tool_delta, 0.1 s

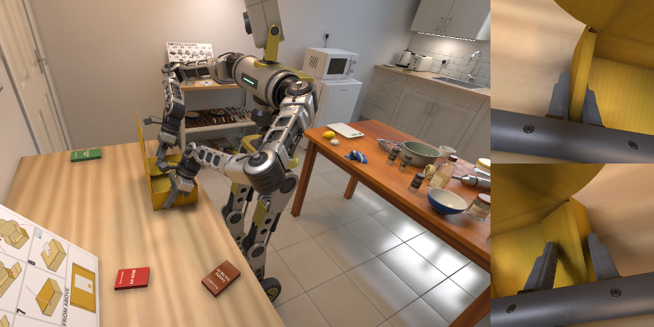R -291 554 862, -30 88 -35, -40 22 89, 38. L -207 593 664, -46 86 -22, -42 1 91, 9. Base. Camera 1466, 5 53 85, 100 -10 0

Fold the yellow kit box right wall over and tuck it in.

R494504517485505493495 L495502507498499501497 B500500500
